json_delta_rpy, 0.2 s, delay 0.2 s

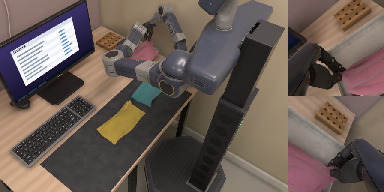R 550 -299 839, -11 5 -99, 99 0 -11, 0, tips 13 37 125, 25 49 125, 4 50 125, -10 43 56, -22 42 51. L 552 -102 840, -11 -5 -99, -99 0 11, 0, tips 12 -36 125, 26 -47 125, 7 -51 126, -10 -43 56, -22 -42 51. Base. Camera -209 850 1843, 37 -56 -74, -81 -59 4

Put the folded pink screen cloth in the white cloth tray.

{"right": {"position": {"x": 6.9, "y": -0.2, "z": -6.2}, "rotation": {"roll": 0.0, "pitch": 0.9, "yaw": 0.1}, "grip": 0.01}, "left": {"position": {"x": 6.7, "y": 0.0, "z": -6.6}, "rotation": {"roll": 0.3, "pitch": 0.6, "yaw": -0.4}}}
